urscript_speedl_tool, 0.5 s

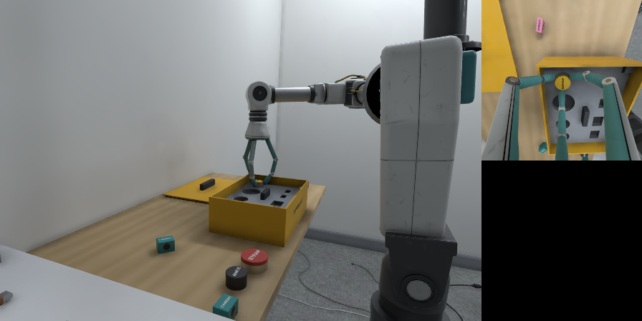R 61 257 966, 2 100 -3, 60 -4 -80, 36, tips 0 -23 199, 22 13 199, -21 13 199. Base. Camera 343, 0 19 98, 100 -2 0

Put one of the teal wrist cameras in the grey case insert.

speedl(in_tool([-0.001, 0.001, -0.021, 0.00, 0.00, 0.00]), a=5)
rq_move(196)
set_thumb([0.000, -0.004, 0.000])
set_index([0.000, -0.002, 0.000])
set_middle([0.000, 0.000, 0.000])
set_base([0.000, 0.000, 0.000])
